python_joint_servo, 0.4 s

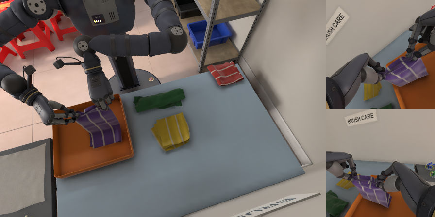R joints 32 75 -37 122 76 -29 54, 511 -204 211, 12 73 -67, 99 -1 17, 0, tips 15 39 126, 25 49 125, 7 51 127, -10 43 56, -22 42 51. L joints 84 4 -82 103 38 -103 88, 511 -90 216, 17 2 -99, -99 1 -17, 0, tips 15 -38 126, 26 -49 125, 6 -51 126, -10 -43 56, -22 -42 51. Torso joints 656. Base. Camera 900 45 847, -44 11 -89, 30 95 -3
right.servo_j([0.556, 1.304, -0.648, 2.125, 1.330, -0.504, 0.936])
right.gripper.move(0.000)
right.move_thumb(0.015, 0.039, 0.126)
right.move_index(0.025, 0.049, 0.125)
right.move_middle(0.007, 0.051, 0.127)
right.move_ring(-0.010, 0.043, 0.056)
right.move_little(-0.022, 0.042, 0.051)
left.servo_j([1.466, 0.071, -1.428, 1.800, 0.669, -1.791, 1.537])
left.gripper.move(0.000)
left.move_thumb(0.015, -0.038, 0.126)
left.move_index(0.026, -0.049, 0.125)
left.move_middle(0.006, -0.051, 0.126)
left.move_ring(-0.010, -0.043, 0.056)
left.move_little(-0.022, -0.042, 0.051)
torso.move(0.656)
base.move(0.000, 0.000, 0.000)

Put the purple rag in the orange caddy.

right.servo_j([0.489, 1.355, -0.663, 2.162, 1.308, -0.447, 0.969])
right.move_thumb(0.016, 0.059, 0.118)
right.move_index(0.021, 0.040, 0.122)
right.move_middle(0.006, 0.041, 0.121)
right.move_ring(-0.010, 0.042, 0.056)
left.servo_j([1.463, 0.076, -1.476, 1.845, 0.706, -1.792, 1.605])
left.move_thumb(0.017, -0.059, 0.118)
left.move_index(0.021, -0.041, 0.122)
left.move_middle(0.005, -0.043, 0.121)
left.move_little(-0.021, -0.042, 0.051)
torso.move(0.661)
